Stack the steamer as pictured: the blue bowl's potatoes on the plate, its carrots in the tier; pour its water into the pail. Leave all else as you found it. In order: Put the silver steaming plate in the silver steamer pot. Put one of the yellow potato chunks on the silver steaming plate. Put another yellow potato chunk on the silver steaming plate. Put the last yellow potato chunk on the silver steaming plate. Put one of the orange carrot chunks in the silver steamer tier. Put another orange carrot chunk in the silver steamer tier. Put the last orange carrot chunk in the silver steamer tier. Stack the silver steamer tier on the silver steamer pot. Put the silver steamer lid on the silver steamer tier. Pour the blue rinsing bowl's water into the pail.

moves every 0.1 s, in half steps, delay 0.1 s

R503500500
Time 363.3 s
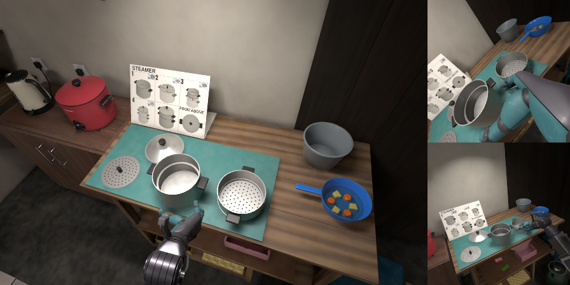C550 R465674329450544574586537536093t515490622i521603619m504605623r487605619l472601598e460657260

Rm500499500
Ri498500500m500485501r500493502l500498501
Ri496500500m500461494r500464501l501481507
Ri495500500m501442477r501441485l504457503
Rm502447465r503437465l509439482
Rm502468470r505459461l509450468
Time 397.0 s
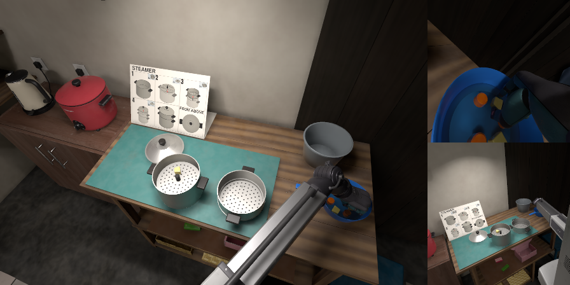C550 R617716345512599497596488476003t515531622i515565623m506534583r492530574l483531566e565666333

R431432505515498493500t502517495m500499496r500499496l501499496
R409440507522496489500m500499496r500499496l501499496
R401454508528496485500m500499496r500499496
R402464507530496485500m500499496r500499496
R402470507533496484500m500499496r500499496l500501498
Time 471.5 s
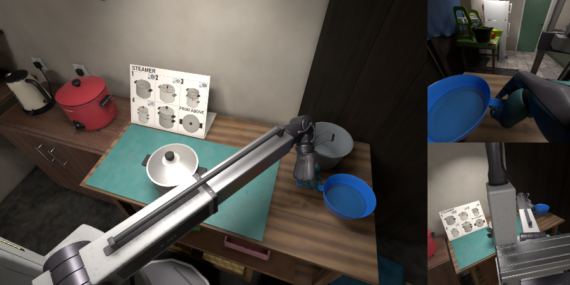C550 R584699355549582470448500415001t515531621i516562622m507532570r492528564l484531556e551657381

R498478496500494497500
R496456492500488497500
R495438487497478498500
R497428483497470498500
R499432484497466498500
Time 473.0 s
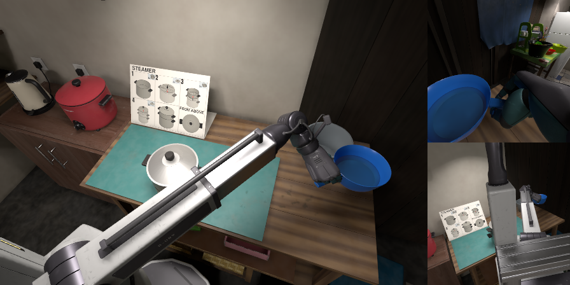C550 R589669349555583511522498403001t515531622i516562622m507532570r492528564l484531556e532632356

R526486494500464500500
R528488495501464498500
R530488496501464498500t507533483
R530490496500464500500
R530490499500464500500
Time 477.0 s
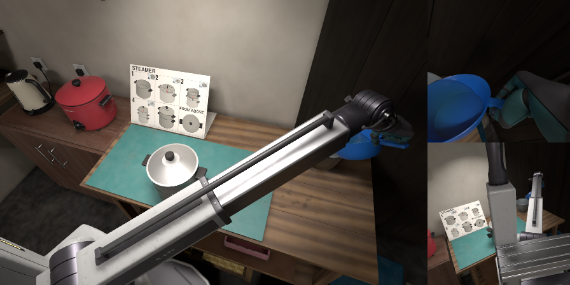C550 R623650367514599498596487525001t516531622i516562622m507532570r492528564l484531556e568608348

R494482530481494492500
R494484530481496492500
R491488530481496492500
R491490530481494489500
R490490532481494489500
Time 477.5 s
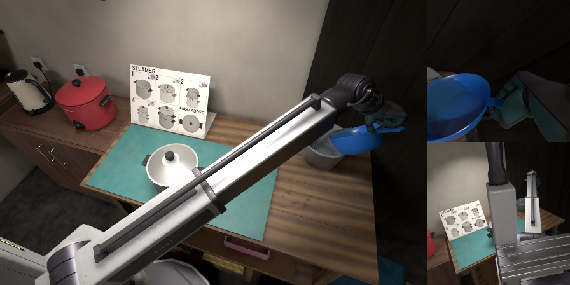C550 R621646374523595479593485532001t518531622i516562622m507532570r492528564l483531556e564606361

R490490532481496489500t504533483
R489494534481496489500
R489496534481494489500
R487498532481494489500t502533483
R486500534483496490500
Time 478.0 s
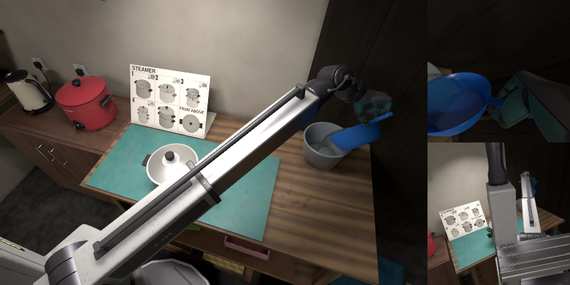C550 R619644383534587463590482540001t519531622i516562622m507532570r492528564l483531556e558608373

R486502534481496489500
R483502535479494488500
R478498541476494485500t501532483
R475492546474492484500
R476494544474492484500
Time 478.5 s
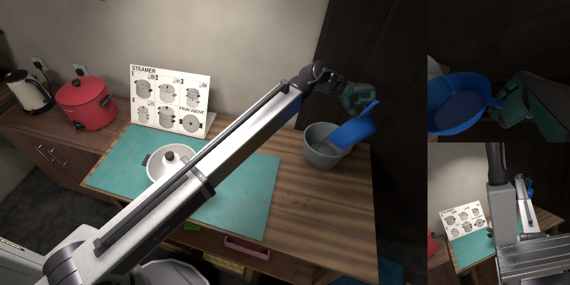C550 R615643392545573450585480548001t519531622i516562622m507532570r492528564l483531556e550614386

R479498537479494485500
R485498524487496491500
R492498511493498495500t500532484i506468486
R497500505495500497500
R497500505497500498500
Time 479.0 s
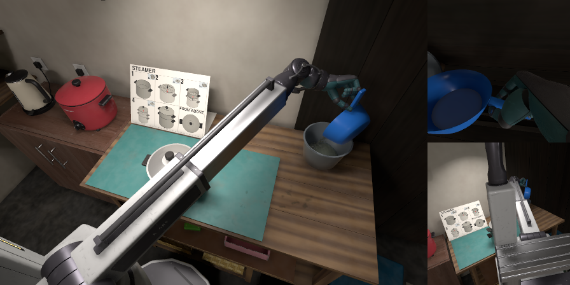C550 R610642400555559441581480556001t519532621i516562622m507532570r492528564l483531556e543618395

hold
R499500502498500499500
hold
hold
hold
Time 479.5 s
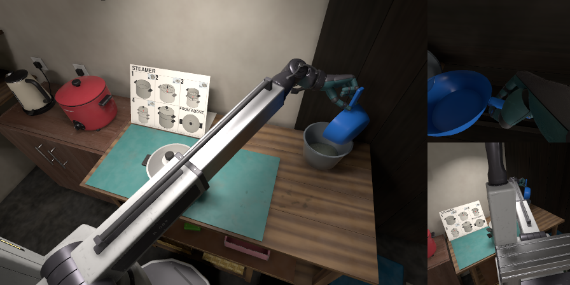C550 R610642401556557440580480556001t518532621i516562622m507532570r492528564l483531556e542619396

hold
R502494494502504501500
R501490488505508503500t500531484i506467485
R499490487507510505500
R496488485507512505500
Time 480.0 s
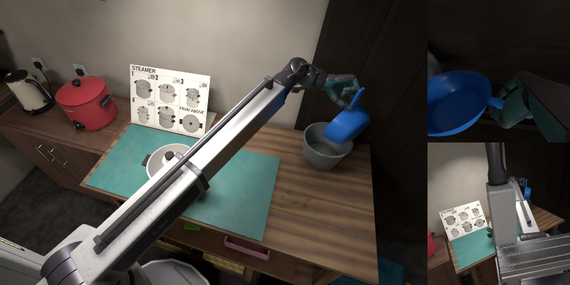C550 R610641399554558439582480553001t518532621i516562622m507532570r492528564l483531556e543618396

R493482475508518506500
R488478465513522506500
R485478455515526506500
R486478451517530507500
R487480449517532507500
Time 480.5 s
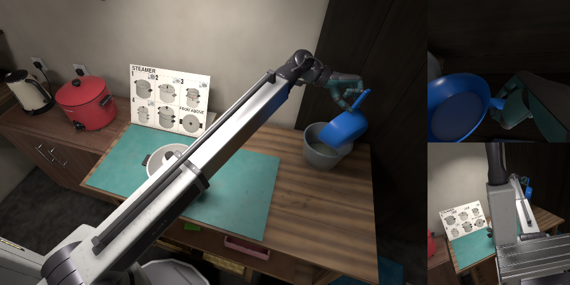C550 R606637392540567438591480536001t514531621i517562622m507532570r492528564l483531556e544611394

R486484451518532505500
R486486454519534504500t505532484
R488488455519532504500
R490494456518532503500
R491496457519532501500t506532484
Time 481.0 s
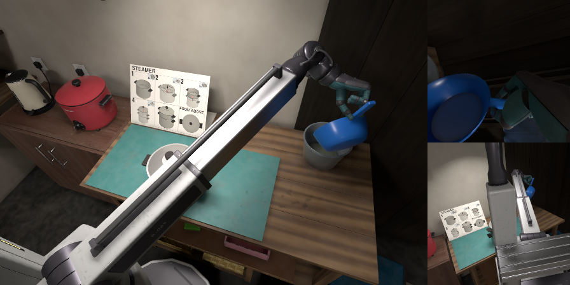C550 R602633379518580443598481504001t513532621i517562622m507532570r492528564l483531556e547602388

R493498461520532499500
R494500464518532498500
R497504466518532498500
R497508469520532497500
R498510474518530495500
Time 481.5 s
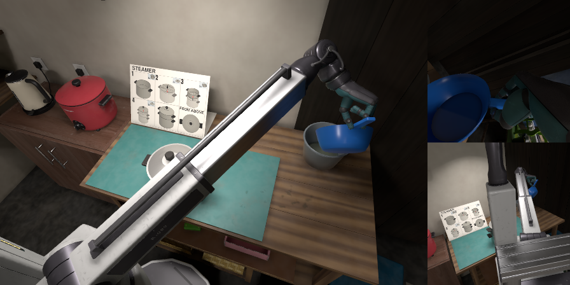C550 R599634368503589455594482471001t514531621i517562622m507532570r492528564l483531556e551599381

R498514474516532494500t507532484
R500518476517532493500
R502520480519532491500
R503520482517530490500
R504524483517530490500
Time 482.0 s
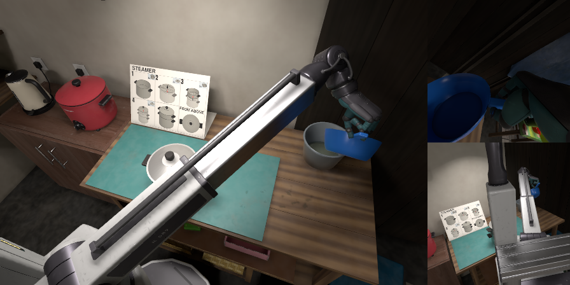C550 R598638362498596472580484442001t516531621i517562622m507532570r492528564l483531556e555600376

R505526486515532489500
R505528489514532488500
R506534492514530488500
R505536493514530488500
R503536495513532485500
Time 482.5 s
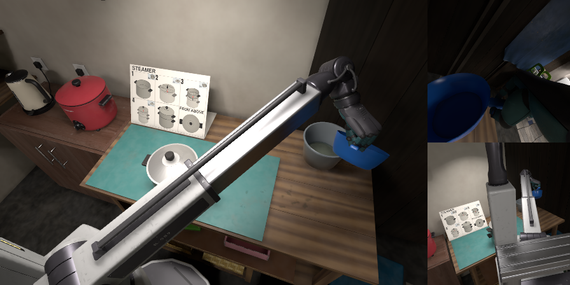C550 R600646359503599486557487419001t516531621i517562622m507532570r492528564l483531556e559606374

R502538497512532484500
R496542495510530483500
R489546492510530483500
R479546488510530483500
R473548486507530483500
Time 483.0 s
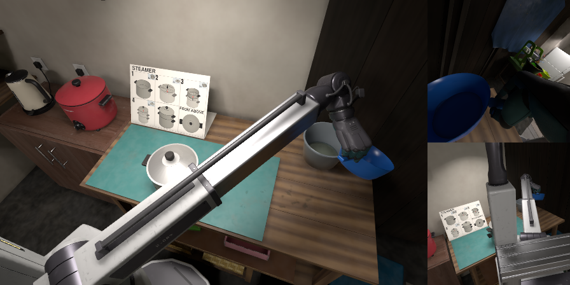C550 R599658358516599494529490405001t516531621i517562622m507532570r492528564l483531556e560616373

R469550488507532483500
R470552491505532482500
R473554493504530481500
R475556494503530482500
R477556498503532482500
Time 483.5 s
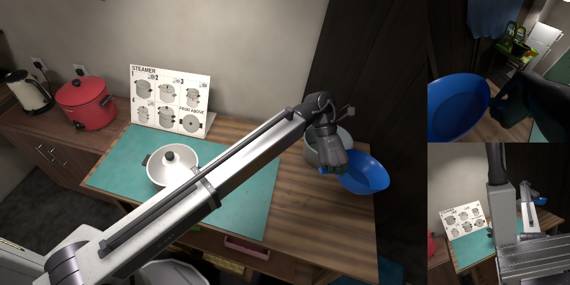C550 R592672355531595493498493400001t516531621i517562622m507532570r492528564l483531556e553630372

R477560501501532481500
R480562503499530480500
R484562506498530482500
R486562510498532482500
R489560512498530482500
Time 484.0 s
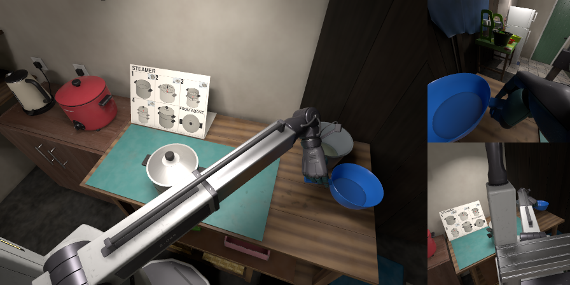C550 R587688354544588482468497405001t516531621i517562622m507532570r492528564l483531556e550647376

R492554511496524485500
R495540511497518490500
R499522509
R500506503500502500500
R500500500500500500500
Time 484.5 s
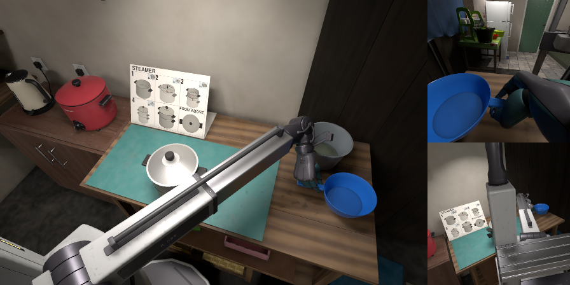C550 R585700357550582471450499413001t516531621i517562622m507532570r492528564l483531556e552659382

hold
R500502500
R500518500500500503500
R500534500500502503500t504525490i503475491
R502534501500502503500t502509498i501491498r500500499l500500501
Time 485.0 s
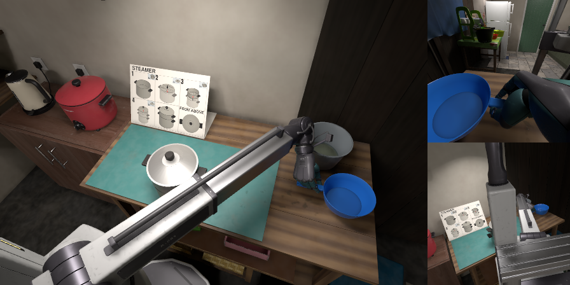C550 R585702357549582471450499414001t516531621i517562622m507532570r492528564l483531556e552661382

R502526501t500499500i499500500r501500500l500500499
R500516500502500501500i497501500r500500499l501500500
Rt500500499r499500500l501500500
Rt500500499i500500499r499500500
Rt500498500i499502500
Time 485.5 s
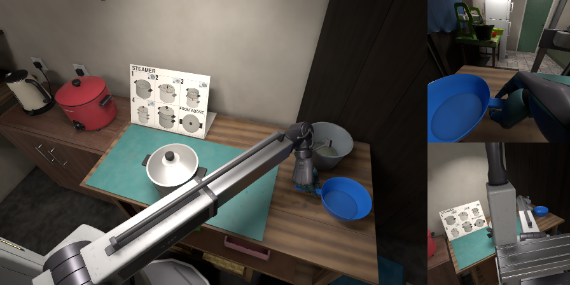C550 R585708357547583471449499414004t516529622i517564623m507532570r492528564l483531556e553666382

Rt500493500i499509500m500501505r500500503l499500504
Rt500488500i499516500m500499507r500500506l500500505
Ri499513500m500502508r499502511l500501510
Rt500494500i499507500m500500508r500501507l500500506
Ri499501500m499503509l500501508
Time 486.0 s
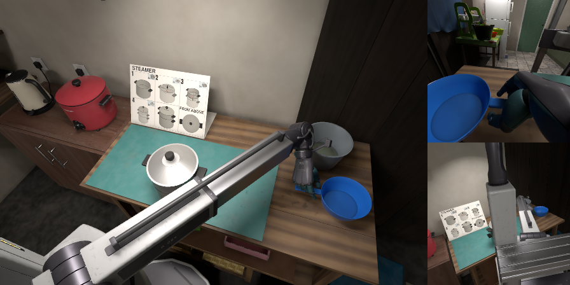C550 R585708357547583471449499414021t515519621i516578623m507532576r492528570l483531561e553666382

Ri500499500m499503508r500501503l499501506
R500492500500498500500t500497500i500502500
R498470496500494500500t500493500i500506500
R491446491500488500500r500501501l500501502
R482422485499482502500m500500501
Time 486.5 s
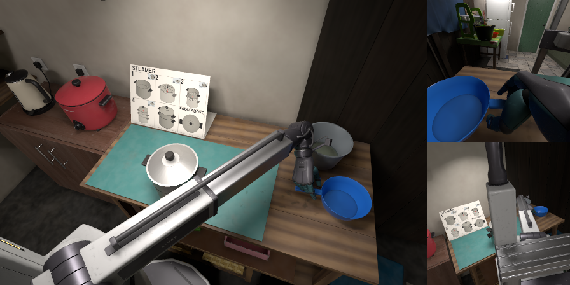C550 R584705357548583472451499413029t515515622i515581623m506536586r492530577l482532569e552663382

R472408478499476502500
R465412473500474500500
R466424471498476499500
R476450478498484499500
R486472488498490499500
